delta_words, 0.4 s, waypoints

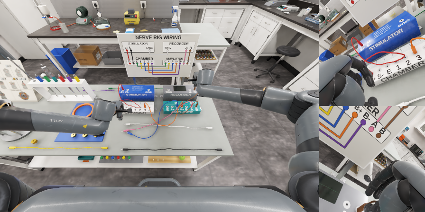R 243 507 587, 9 98 19, 17 -20 96, 16, tips 15 34 123, 25 63 125, 6 69 125, -13 42 58. L -219 532 354, -1 100 0, 24 1 -97, 9, tips 18 -29 108, 26 -64 109, 6 -44 75, -13 -40 66. Base. Head 0 52. Camera 663, 0 79 62, 100 0 0

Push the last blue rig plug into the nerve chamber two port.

R left 71 up 21 near 61 tipaway 2 ccw 3 tipleft 8 open 12t502491501i501505500m500500500r500499507 L right 7 down 16 near 12 tipaway 2 cw 9 open 1t500500500i499499499m500500500r500500500 B500500500
